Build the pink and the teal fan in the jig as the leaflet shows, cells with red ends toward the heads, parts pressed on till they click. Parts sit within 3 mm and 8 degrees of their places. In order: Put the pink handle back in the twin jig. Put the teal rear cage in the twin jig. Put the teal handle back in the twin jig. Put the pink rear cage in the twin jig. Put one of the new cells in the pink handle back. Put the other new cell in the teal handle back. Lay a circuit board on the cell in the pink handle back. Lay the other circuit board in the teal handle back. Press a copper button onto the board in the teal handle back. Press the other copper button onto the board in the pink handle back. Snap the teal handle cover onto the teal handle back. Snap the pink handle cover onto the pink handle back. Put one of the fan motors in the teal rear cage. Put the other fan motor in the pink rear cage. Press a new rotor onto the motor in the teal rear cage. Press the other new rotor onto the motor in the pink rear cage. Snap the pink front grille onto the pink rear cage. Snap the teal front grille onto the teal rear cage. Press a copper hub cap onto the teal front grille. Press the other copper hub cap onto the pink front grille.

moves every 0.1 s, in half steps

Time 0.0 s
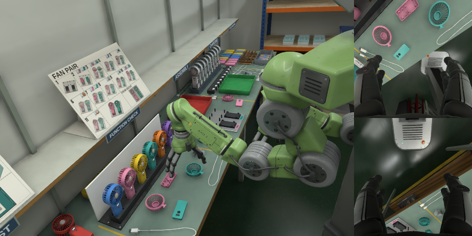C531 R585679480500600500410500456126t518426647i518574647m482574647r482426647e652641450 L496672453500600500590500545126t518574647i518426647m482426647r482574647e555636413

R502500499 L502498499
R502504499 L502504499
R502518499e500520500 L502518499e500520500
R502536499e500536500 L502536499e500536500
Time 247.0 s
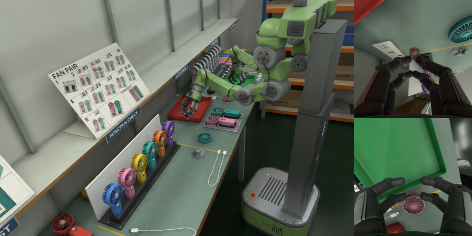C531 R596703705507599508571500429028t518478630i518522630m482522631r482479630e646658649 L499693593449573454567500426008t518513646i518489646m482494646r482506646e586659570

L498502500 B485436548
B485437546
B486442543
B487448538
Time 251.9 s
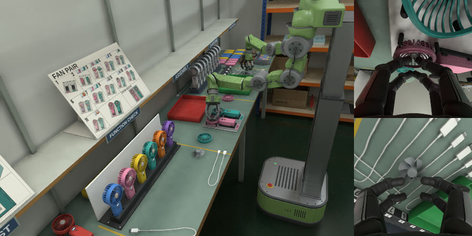C531 R631712790490599497535500406028t518478630i518522630m482522631r482479630e663648719 L537711601488577437599501483007t517512645i518489645m482495646r482505646e607654597

R497500497 L506528491t501489496
R498514500 L503514495t501493498i500511496m500510495r500490495
R500530500 L500502500t501500500i500501499m500498499r500502499
R500536500 L500498500t501505501i500494501m500489501r500511501
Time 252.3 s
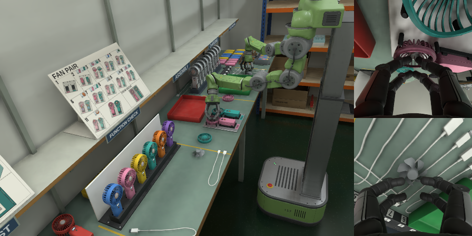C531 R631716790490599496535500406028t518478630i518522630m482522631r482479630e663649720 L537711602489577437599500483007t518513646i518490645m482493646r482507646e607653597

R500532500 Lt501506501i500492501m500489501r500512501
R502516500 Li500490502
Lt500505501i500489502
Li500489502m500498500
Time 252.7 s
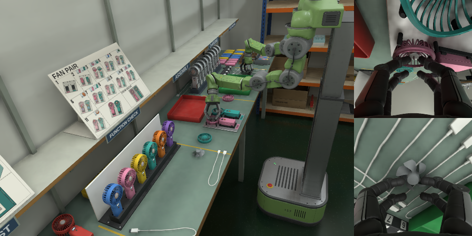C531 R631720791490599497535500406028t518478630i518522630m482522631r482479630e663650720 L538711601490576436599499483015t518518647i518487645m482483647r482517647e607653597

Rt500504500i500498500m500497500r500502500 Lt500501500i500488502
Rt500506500i500495500m500495500r500505500 Lt500499500i500488502
R500500498 Li500487503
Ri500495500m500495500r500505500
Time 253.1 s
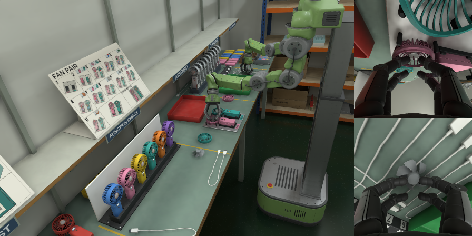C531 R631720791490599497535500406020t518483630i518519631m482517631r482483630e663650720 L538711601490576436599499483015t518518647i518487645m482483647r482518647e607653597

Rt500497500i500500501m500495500r500505500 Li500486503
Rm500495500r500505500 Li500486503
Ri500501500m500495500r500505500 Li500485503
Rm500495500r500505500 Li500485503
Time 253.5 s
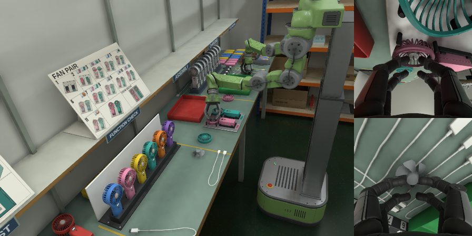C531 R631720791490599497535500406023t518480630i518519631m482512631r482488630e663650720 L538711601490576436598499483016t518518647i518486646m482483647r482518647e607653597

R499498498m500495500r500505500 Li500484503
Rm500495500r500505500
Rm500495500r500505500 Li500483503
Rt500503500i500498499m500499499r500501500
Rt500505499i500495498m500497498r500503498
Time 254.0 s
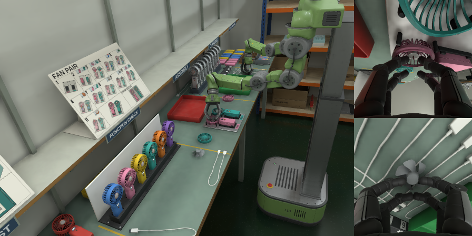C531 R631720791490599497535500406023t518480630i518519631m482507631r482493631e663650720 L538711601489576436598499483017t518518647i518484647m482483647r482518647e607653597

Rt500504501i500498500m500497500r500503500 Li500483502
Rt500502500m500499500r500501500
Rt500504499i500496499m500496498r500504498
Rt500504498i500494497m500495496r500505496
Rt500505498i500493497m500494496r500506496
Rm500494497r500506497
Rt500506498i500492497m500493497r500507497
Rt500507497i500491496m500492496r500508496 Li500486503
R501498496 L498502500
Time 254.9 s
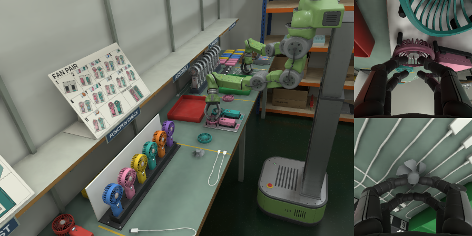C531 R631719791490599497535500406019t518483631i518519631m482506630r482494630e663650720 L538710602489576436598499483020t518518647i518482646m482483647r482518647e607653597

R500486498 L500490498
R500470498 L499474494500500500500i500487503
R500460500 L492456480
R500462498 L485450459i500499500
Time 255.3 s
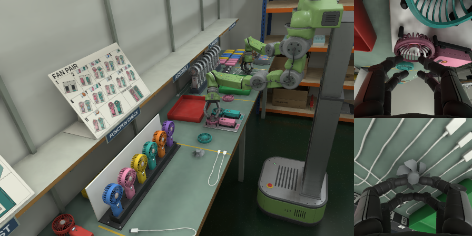C531 R631715791490599497534500406019t518483631i518519631m482506630r482494630e663649720 L537706600489576436598499482032t518518647i518470649m482483647r482518647e607652596

R501476496 L474462436500500500500i500509498
L465482420i500512498
L464510418i500510498
L467530429
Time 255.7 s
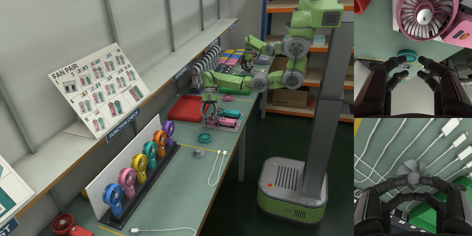C531 R631712790490599497534500406019t518483631i518519631m482506630r482494630e663648720 L531702586489577437598499483022t518518647i518480648m482483647r482518647e606653591

R500498498 L477534449i500503499
L487526468
L497514485
L501504494
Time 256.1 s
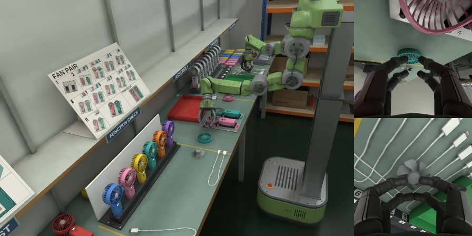C531 R631713791490599497534500406019t518483631i518519631m482506630r482494630e663648720 L527707579490576436598499483020t518518647i518482647m482483647r482518647e605655588

hold
hold
hold
Lt500508502i500492502m500492502r500508502
Lt500526505i500474505m500474505r500526505
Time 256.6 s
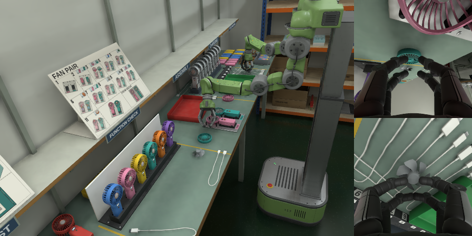C531 R631713791490599497534500406019t518483631i518519631m482506630r482494630e663648720 L527708579489576436598499482022t518519647i518481647m482482647r482519647e605655588

Lt500544503i500455503m500455503r500544503
Lt500544499i500452498m500452498r500547498
Lt500532495i500466495m500466495r500534495
hold
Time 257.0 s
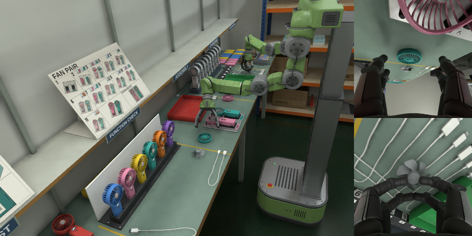C531 R631712791490599497535500406019t518483631i518519631m482506630r482494630e663648720 L527708579489576436598499482120t518568649i518432649m482432649r482567649e605655588

Rm500493496r500507496
Rm500494496r500506496
R501496496m500493496r500507496 L499498496t500495499i500502499m500502499r500498499
R498484491 L495494485504502499500t500487500i500508500m500508500r500492500
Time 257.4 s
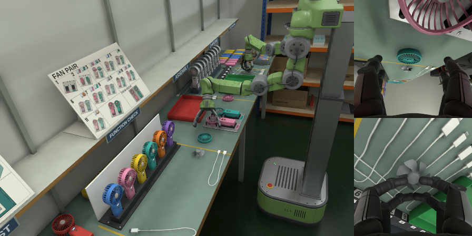C531 R631712790490599497534500406019t518483631i518519631m482506630r482494630e663648720 L527707579489576436598499482126t518573647i518427647m482427647r482573647e605655588

R490472479 L491488469511504498500i500511500m500511500r500489500
R475466449 L486482454515506497500t500490500i500511500m500511500r500489500
R460468417 L482480444517508498500t500494499i500510499m500510499r500490499
R447474393 L481482440517508496500t500495499i500510499m500510499r500490499
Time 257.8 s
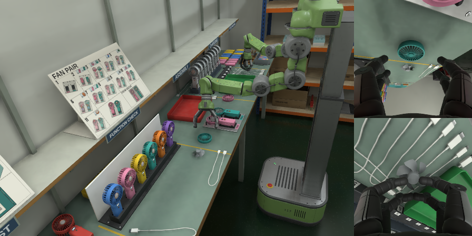C531 R626707782490599497534501406019t518483631i518519631m482506630r482494630e663652712 L524705571488582444598499478102t518558647i518441647m482441647r482560647e605655583

R440482381 L479484440519508496500t500496500i500511500m500511500r500489500
R435490374 L479486440519508496500t500495500i500512500m500512500r500488500
R435494374 L479490440519510496500t500493500i500512496m500512496r500488496e485498470
R435496374 L479492440518510494500t500492500i500512492m500512492r500488492e481498469
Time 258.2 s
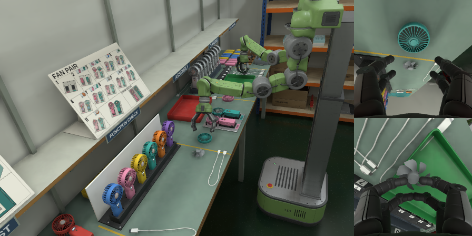C531 R613704757490599498534501406019t518483631i518519631m482506630r482494630e661658696 L520702560488589456596500472082t518552647i518454646m482455646r482546646e604654577

R435496374498500500500e495516435 L480494438518508494500t500492500i500512486m500513486r500487486
R436496372e495510441 L482498438518508494500t500492497i500512488m500512488r500488488
R437496374e494508445 L481502440519508496500t500492493i500511492m500510492r500489492
R437498372 L481506440520508494500t500491489i500511496m500510496r500490496
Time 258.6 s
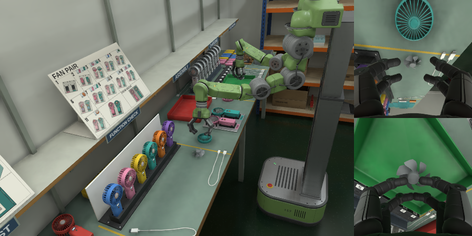C531 R600703732491600498534501406019t518483631i518519631m482506630r482494630e661661683 L515702548490595469594499466056t518541644i518470632m482470632r482530632e599652570

R435496374 L479506442518508494500t500488487r500492499
R435498374 L478512444518508494500t500489490
R437498376t500507496i500492497 L480516444518508494500t500491495
R437496376 L484522447515508495500t500494499i500501500
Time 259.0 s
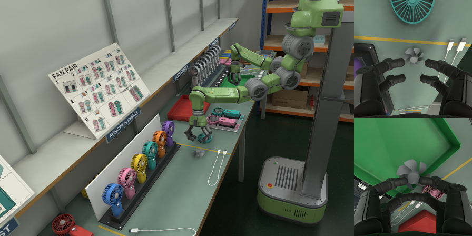C531 R588703709491600498534501406019t518483631i518519631m482506630r482494630e658663674 L511705537493598481592500462036t518529631i518477630m482477630r482523631e591647562

R437496376 L486528454514508495500t500495500m500501500
R437496376 L491534467511506496500t500495500r500499500
R437496376 L494530480r500500499
R436496378i500490496 L499520494502500500500t500499500
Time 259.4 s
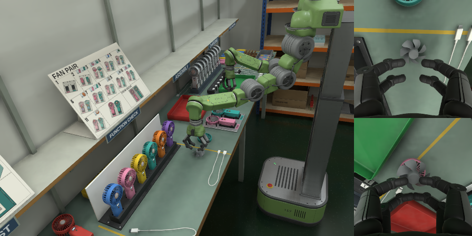C531 R573702680491600498534501406019t518484631i518519632m482506630r482494630e651663668 L508712529496599491590500457028t518522631i518478630m482478630r482522631e585645556

R438496379 L502504499
R438496379
R437496376
R437498376
